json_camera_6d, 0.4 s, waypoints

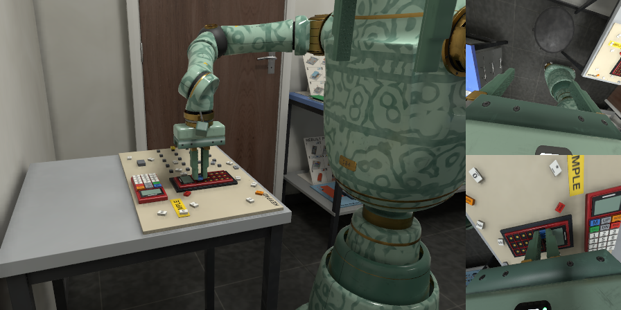R -80 44 879, -2 94 33, -93 10 -36, 11. L 151 -105 380, -2 94 33, -38 -31 87, 110. Base. Camera 372, 2 -95 -33
{"right": {"position": [-0.080, 0.044, 0.879], "rotation": [0.370, 0.313, -0.875, -0.929, 0.100, -0.357], "gripper": 0.011}, "left": {"position": [0.151, -0.105, 0.380], "rotation": [-0.926, 0.108, -0.362, -0.377, -0.310, 0.873], "gripper": 0.110}, "base": [0.000, 0.000, 0.000]}

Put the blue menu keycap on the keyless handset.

{"right": {"position": [-0.080, 0.050, 0.881], "rotation": [0.370, 0.305, -0.878, -0.929, 0.101, -0.356], "gripper": 0.026}, "left": {"position": [0.151, -0.105, 0.380], "rotation": [-0.926, 0.108, -0.362, -0.377, -0.310, 0.873], "gripper": 0.110}, "base": [0.000, 0.000, 0.000]}
